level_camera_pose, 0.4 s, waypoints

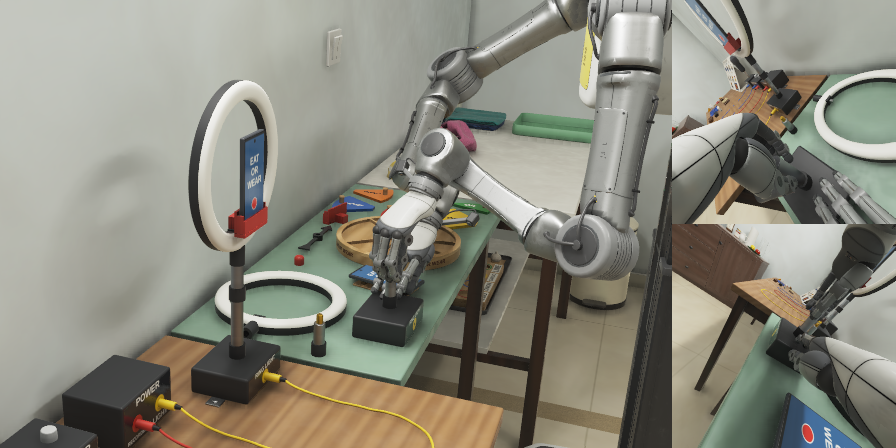R 178 698 1564, -9 98 -15, -47 -17 -86, 39, tips 30 105 101, 29 155 104, 5 165 110, -19 156 105. L 124 592 1439, 0 100 0, 68 0 73, 18, tips 15 -32 135, 25 -67 136, 6 -66 136, -11 -65 132. Base. Camera 1490, 1 33 94, 100 -4 0
R545674641491598485453483414039t500500500i500500500m500500500r500500500 L531648610500600500568500573018t500500500i500500500m500500500r500500500 B500500500

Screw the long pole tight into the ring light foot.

R545676642494599489452488413024m499480518 L531648610500600500568500573000t501494498i500508499m500504499r500510500
